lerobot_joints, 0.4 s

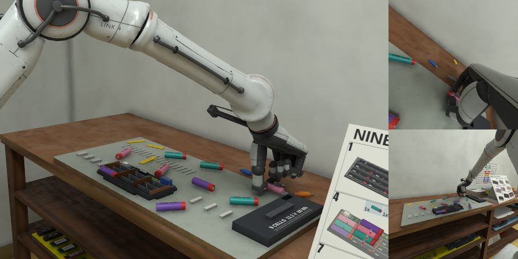R joints 26 33 86 22 34 -56, 744 -248 20, 2 0 -100, 100 -3 2, 1, tips 25 49 154, 26 81 156, 9 61 98, -14 57 88, -30 56 79. Torso joints 372. Base. Camera -110 -701 437, 74 61 -28, 64 -76 5
{"j1.pos": 26.0, "j2.pos": 32.6, "j3.pos": 85.8, "j4.pos": 22.4, "j5.pos": 34.1, "j6.pos": -55.8, "grip.pos": 1, "thumb_x.pos": 24.5, "thumb_y.pos": 48.7, "thumb_z.pos": 153.8, "index_x.pos": 26.1, "index_y.pos": 81.4, "index_z.pos": 156.2, "middle_x.pos": 9.4, "middle_y.pos": 61.2, "middle_z.pos": 98.3, "ring_x.pos": -13.9, "ring_y.pos": 57.1, "ring_z.pos": 87.9, "little_x.pos": -29.8, "little_y.pos": 56.5, "little_z.pos": 79.2, "t1.pos": 372.2, "forward.pos": 0.0, "left.pos": 0.0, "turn_left.pos": 0.0}

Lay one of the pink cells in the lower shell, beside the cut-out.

{"j1.pos": 25.2, "j2.pos": 29.4, "j3.pos": 85.6, "j4.pos": 16.6, "j5.pos": 35.9, "j6.pos": -48.5, "grip.pos": 0, "thumb_x.pos": 25.4, "thumb_y.pos": 57.3, "thumb_z.pos": 150.6, "index_x.pos": 27.1, "index_y.pos": 74.3, "index_z.pos": 152.5, "middle_x.pos": 9.4, "middle_y.pos": 61.1, "middle_z.pos": 92.7, "ring_x.pos": -13.8, "ring_y.pos": 58.1, "ring_z.pos": 82.5, "little_x.pos": -29.7, "little_y.pos": 57.6, "little_z.pos": 75.0, "t1.pos": 372.2, "forward.pos": 0.0, "left.pos": 0.0, "turn_left.pos": 0.0}
